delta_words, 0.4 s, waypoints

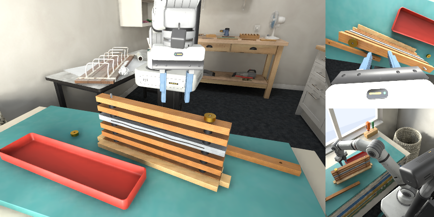R 32 182 421, -1 100 0, -100 -1 -1, 46. Base. Camera 429, 0 45 89, 100 -1 0

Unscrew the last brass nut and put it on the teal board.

R right 83 down 2 near 35 cw 14 B500500500
